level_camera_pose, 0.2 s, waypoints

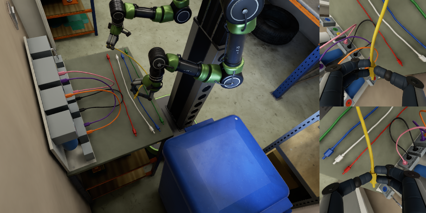R -147 936 953, -21 88 -42, -20 -46 -86, 4, tips 0 -10 126, 12 11 131, -12 13 131. L 9 889 619, -57 82 0, 75 52 -41, 5, tips 0 10 126, 12 -12 131, -12 -12 131. Base. Camera 1084, 12 84 53, 99 -14 0
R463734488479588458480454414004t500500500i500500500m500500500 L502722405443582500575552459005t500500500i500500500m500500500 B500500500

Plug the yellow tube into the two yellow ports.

R461735486490586451499450413000t500514491i500486491m500484491 L493715417437577510561556445000t500485490i500515490m500516490
